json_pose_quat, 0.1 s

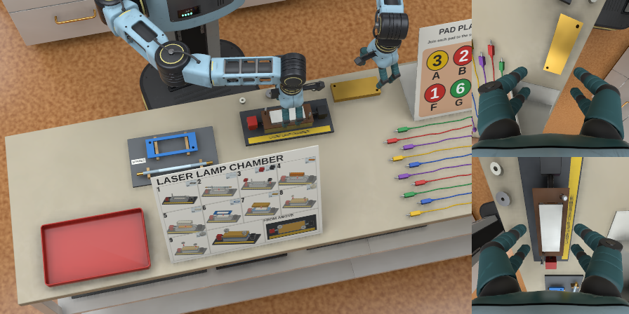R 473 124 890, 0 0 -100, 98 -20 0, 70, tips 19 -43 131, 19 43 131, -19 43 131, -19 -43 131. L 474 389 937, 0 -1 -100, -99 -11 0, 68, tips 18 42 131, 19 -42 131, -19 -42 131, -19 42 131. Base. Camera 1239 -310 2625, -36 13 -92, 36 93 -1
{"right": {"position": [0.473, 0.124, 0.890], "rotation": [0.002, -0.775, -0.632, 0.000], "gripper": 0.070, "thumb": [0.019, -0.043, 0.131], "index": [0.019, 0.043, 0.131], "middle": [-0.019, 0.043, 0.131], "ring": [-0.019, -0.043, 0.131]}, "left": {"position": [0.474, 0.389, 0.937], "rotation": [0.002, 0.746, -0.665, 0.002], "gripper": 0.068, "thumb": [0.018, 0.042, 0.131], "index": [0.019, -0.042, 0.131], "middle": [-0.019, -0.042, 0.131], "ring": [-0.019, 0.042, 0.131]}, "base": [0.000, 0.000, 0.000]}

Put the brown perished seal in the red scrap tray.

{"right": {"position": [0.474, 0.122, 0.862], "rotation": [0.003, -0.778, -0.628, 0.001], "index": [0.019, 0.043, 0.132], "middle": [-0.019, 0.043, 0.132], "ring": [-0.019, -0.043, 0.132]}, "left": {"position": [0.474, 0.389, 0.936], "index": [0.019, -0.043, 0.131], "middle": [-0.019, -0.043, 0.131]}}
